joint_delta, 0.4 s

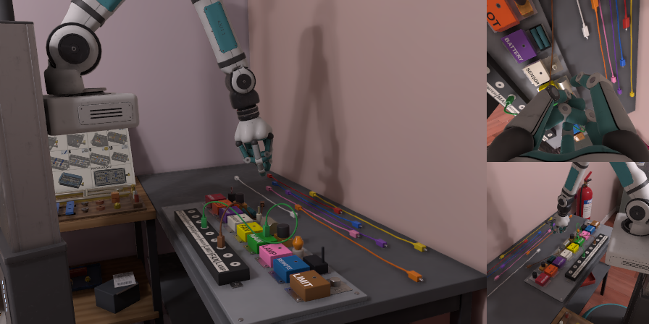R joints 16 33 126 2 8 72, 501 -128 177, 21 -6 -98, -1 -100 5, 20, tips 0 11 131, 20 -7 147, -13 -18 86, -12 16 146, 14 8 112. Torso joints 866. Base. Camera -225 -1129 445, 54 82 -19, 83 -56 -4

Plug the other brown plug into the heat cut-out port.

R471541414732579591504t500507492i500499500m501502507r500500500l506498491 B500500500
